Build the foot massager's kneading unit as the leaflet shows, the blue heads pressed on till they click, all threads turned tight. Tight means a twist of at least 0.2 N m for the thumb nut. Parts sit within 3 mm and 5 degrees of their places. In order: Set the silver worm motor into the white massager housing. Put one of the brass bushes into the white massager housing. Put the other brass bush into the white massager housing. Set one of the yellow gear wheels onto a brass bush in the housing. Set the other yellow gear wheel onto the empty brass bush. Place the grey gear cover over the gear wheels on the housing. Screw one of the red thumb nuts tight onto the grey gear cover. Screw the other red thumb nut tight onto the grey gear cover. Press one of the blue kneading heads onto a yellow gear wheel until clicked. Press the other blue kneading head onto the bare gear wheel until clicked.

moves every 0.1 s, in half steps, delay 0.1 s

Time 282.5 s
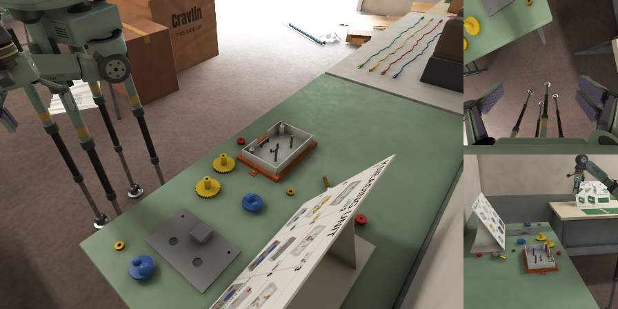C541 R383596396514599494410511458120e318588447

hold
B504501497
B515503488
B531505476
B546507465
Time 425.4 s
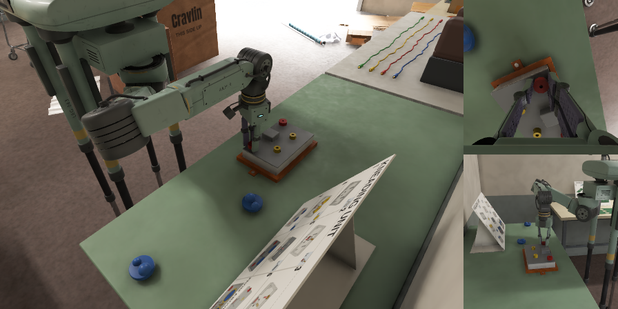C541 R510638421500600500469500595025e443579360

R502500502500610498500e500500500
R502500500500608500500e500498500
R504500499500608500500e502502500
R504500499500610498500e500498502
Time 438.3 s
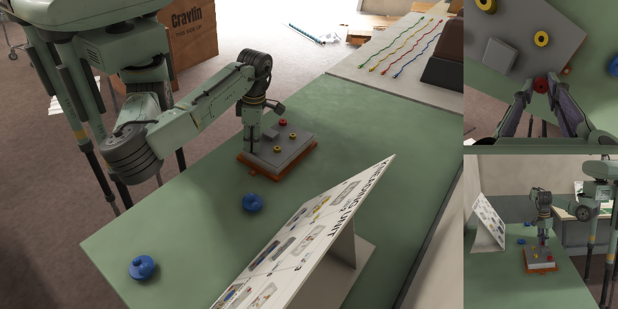C541 R510639421500600500471500404025e447591357

R500500500500610500500e482448511
R500500500500610500500
R500500500500610500500
R500500500500612500500e495482505
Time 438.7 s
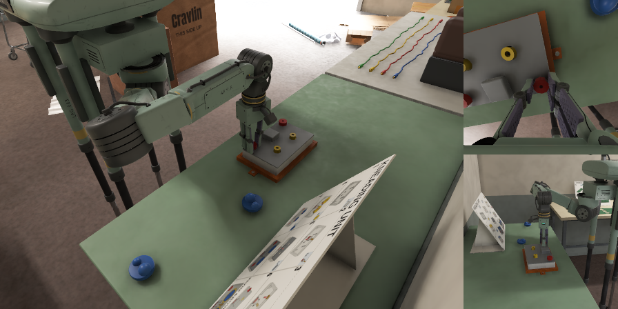C541 R510639421500600500412500452025e444581360

R500500500500608500500e498490502
R500500500500608500500e502502500
R500500500500610500500e500496502
R500500502500610500500e502502500
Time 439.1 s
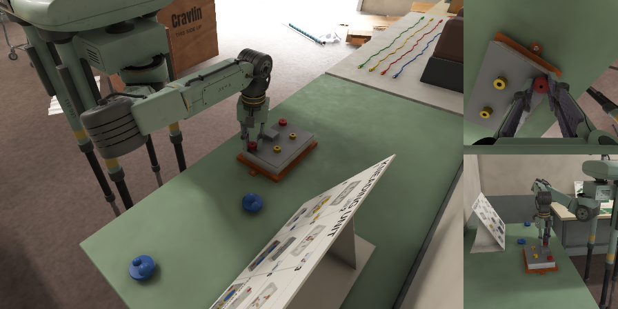C541 R510639421500600500404500528025e443579360

R500500502500612500500e500494502
R500500502500610500500e502502500
R502500502500610500500e504508497
R502500502500610500500e504506497
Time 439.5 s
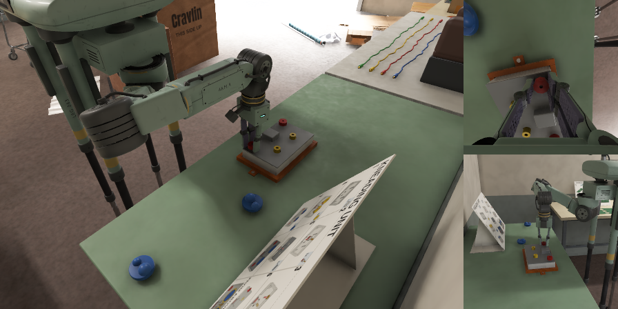C541 R510639421500600500451500587025e442578361

R502500502500610500500e504502499
R502500502500608500500e500498500
R502500502500610500500e502502500
R502500502500610500500e500498500
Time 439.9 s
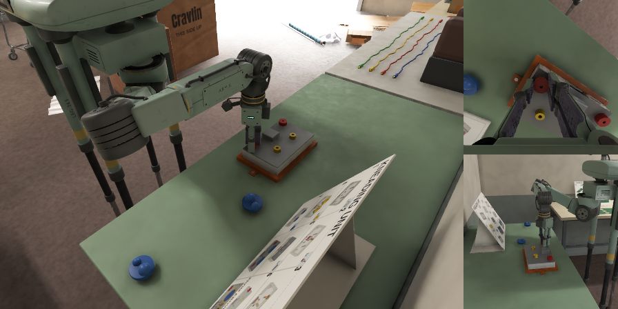C541 R510639421500600500527500596025e443579360

R502500500500610500500e502500500
R502500500500608500500e502496502
R504500499500610500500e504502499
R502500500500608500500e502496502
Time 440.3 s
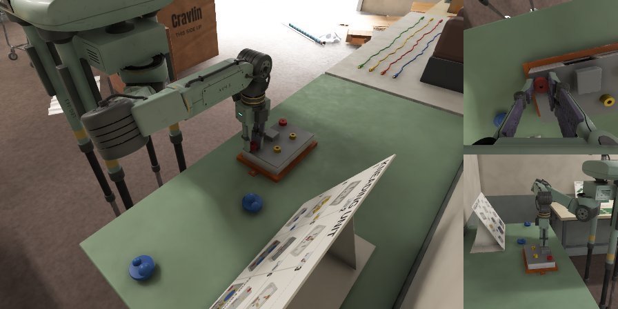C541 R510639421500600500587500549025e443579360

R502500500500610500500
R502500500500600500500
R502500500498564500500
R502500500498528500500
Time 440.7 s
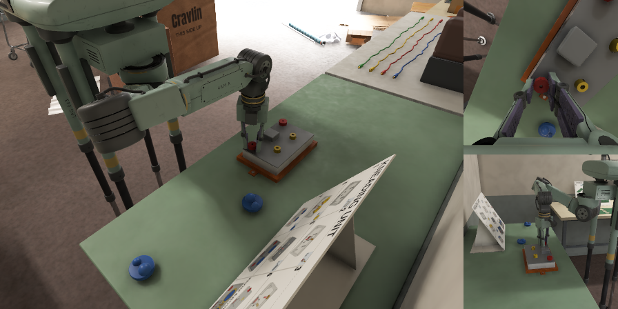C541 R510639421500600500597500476025e442575362

R502500500500506500500
hold
R502500500500498500510
hold
